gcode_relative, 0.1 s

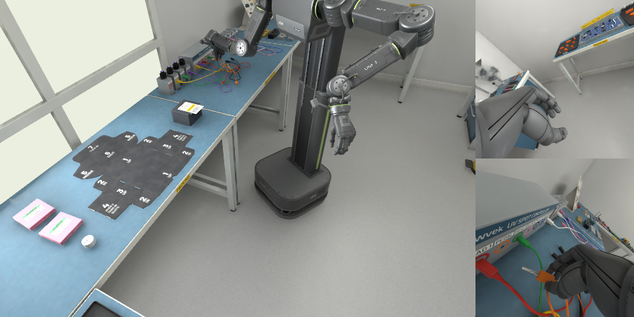R 175 -644 876, 5 -7 -100, -84 -55 0, 8, tips 12 28 105, 21 48 106, 5 50 105, -8 36 47, -18 35 42. L 361 559 1032, 8 -2 -100, -29 -96 0, 26, tips 13 -20 104, 20 -59 106, 5 -59 105, -8 -34 56, -18 -33 50. Base. Camera 1002 1028 1677, -36 -64 -68, -85 52 -4

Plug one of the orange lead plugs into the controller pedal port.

T1 G91 G1 X0.1 Y-0.5 Z0.1 A0.0 B0.0 C-0.3 S0.0
